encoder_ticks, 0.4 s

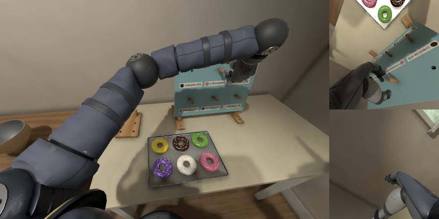R joints 50 68 -4 137 19 -102 138, 473 -429 472, 100 2 -1, 2 -100 -3, 96, tips 15 -12 123, 21 106 124, 4 106 125, -13 107 122, -28 104 102. L joints 102 3 -78 71 57 -90 -87, 677 -16 331, 93 32 -21, 9 35 93, 30, tips 15 -24 124, 24 -70 125, 6 -69 125, -10 -41 63, -22 -40 57. Torso joints 595. Head 24 42. Camera 126 33 533, 68 30 -67, 41 -91 0
2615,2816,2000,3604,2268,883,3617,96,15,-12,123,21,106,124,4,106,125,-13,107,122,-28,104,102,3212,2077,1155,2850,2692,1019,1063,30,15,-24,124,24,-70,125,6,-69,125,-10,-41,63,-22,-40,57,595,2321,2527

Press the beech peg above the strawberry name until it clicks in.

2623,2812,1988,3602,2263,882,3616,96,15,-12,123,21,106,124,4,106,125,-13,107,122,-28,104,102,3206,2084,1154,2826,2689,1040,1038,30,15,-24,124,23,-70,125,6,-68,125,-10,-41,66,-22,-40,59,595,2319,2527
